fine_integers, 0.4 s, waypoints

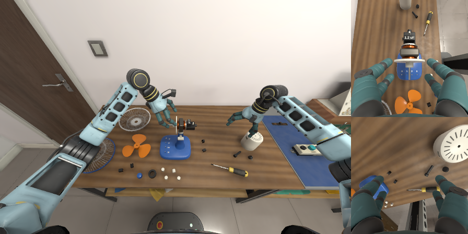R 514 -340 192, 1 20 -98, -50 -85 -18, 102, tips 19 -59 131, 19 60 131, -19 59 131, -19 -59 131. L 501 19 283, -1 -49 -87, -100 3 0, 67, tips 19 42 131, 19 -42 131, -19 -42 131, -19 41 131. Base. Head 0 47. Camera 134 -1 681, 68 0 -73, 0 -100 0
51406,-33969,19166,-28411,7690,645,10241,1857,-5907,13085,1857,5954,13095,-1857,5928,13135,-1857,-5914,13100,50117,1926,28257,19035,-19588,5014,6742,1896,4195,13066,1857,-4167,13121,-1857,-4153,13094,-1857,4140,13131,0,0,0,-10,8186

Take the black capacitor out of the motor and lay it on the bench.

50708,-22000,24036,-24194,13424,2666,10296,1861,-5912,13080,1857,5957,13093,-1857,5981,13122,-1857,-5954,13114,50078,1234,29153,19606,-20199,4245,6687,1893,4200,13062,1857,-4176,13081,-1857,-4157,13116,-1857,4117,13111,51,53,-1,-17,8187
